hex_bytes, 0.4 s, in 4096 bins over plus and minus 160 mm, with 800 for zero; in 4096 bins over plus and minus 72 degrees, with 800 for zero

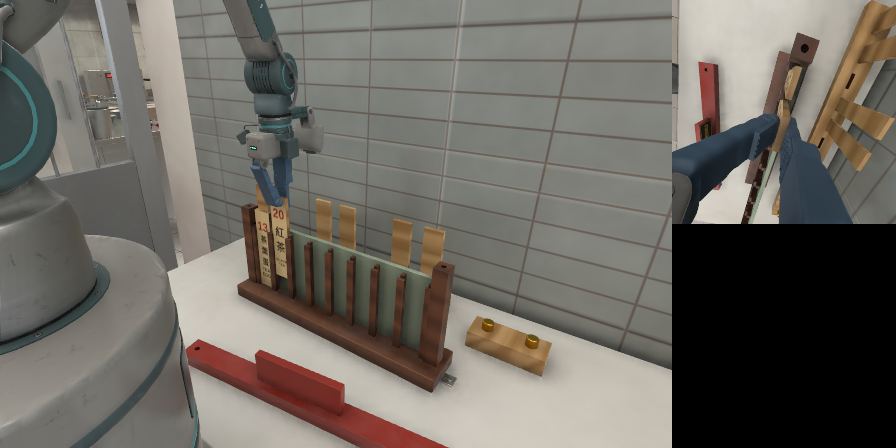R -116 283 757, 1 100 0, 59 -1 80, 8. Base. Camera 534, 0 40 92, 100 0 0

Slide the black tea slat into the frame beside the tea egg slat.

7F97F59FB800800800FFF800800800
